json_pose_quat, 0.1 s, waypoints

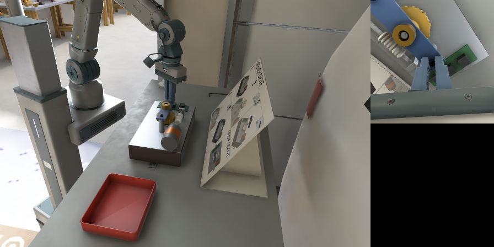R 53 -463 138, -1 0 -100, 26 97 0, 9. Base. Camera -649 -911 573, 73 40 -55, 50 -86 5
{"arm": {"position": [0.053, -0.463, 0.138], "rotation": [0.004, -0.130, -0.992, -0.001], "gripper": 0.009}, "base": [0.000, 0.000, 0.000]}

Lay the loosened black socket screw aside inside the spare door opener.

{"arm": {"rotation": [0.003, 0.225, -0.974, -0.003], "gripper": 0.000}, "base": [0.000, 0.000, -0.001]}
